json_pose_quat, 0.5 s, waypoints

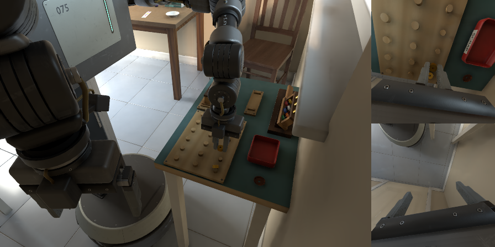R 480 -371 272, 0 0 -100, 88 47 0, 110. L 532 19 50, 0 0 -100, 100 7 0, 19. Camera 696 -455 588, -39 64 -66, 88 48 -5
{"right": {"position": [0.480, -0.371, 0.272], "rotation": [0.001, -0.517, -0.856, -0.001], "gripper": 0.110}, "left": {"position": [0.532, 0.019, 0.050], "rotation": [0.000, -0.681, -0.732, 0.000], "gripper": 0.019}}

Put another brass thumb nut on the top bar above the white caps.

{"right": {"position": [0.480, -0.370, 0.272], "rotation": [0.000, -0.517, -0.856, 0.000]}, "left": {"position": [0.447, 0.184, 0.084], "gripper": 0.000}}
